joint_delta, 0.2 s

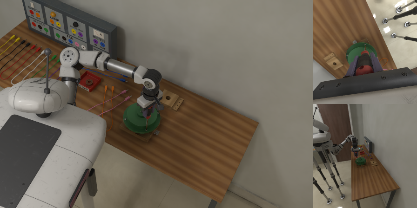R joints -23 117 73 115 59 93 -158, 536 -265 217, 0 0 -100, -88 48 0, 33. Torso joints 553. Base. Camera -461 -525 1569, 61 14 -78, 32 -94 8

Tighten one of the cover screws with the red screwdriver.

R507479498506517509554469
